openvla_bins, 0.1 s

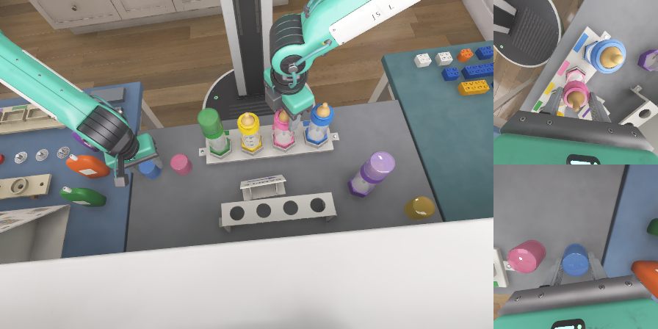R -268 8 728, 10 38 92, -93 36 -5, 46. L 91 -112 623, 9 39 92, 51 78 -38, 51. Base. Camera 672, -9 -38 -92

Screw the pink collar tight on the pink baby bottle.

128 124 119 128 128 128 93 128 128 128 128 127 127 151 128 128 128
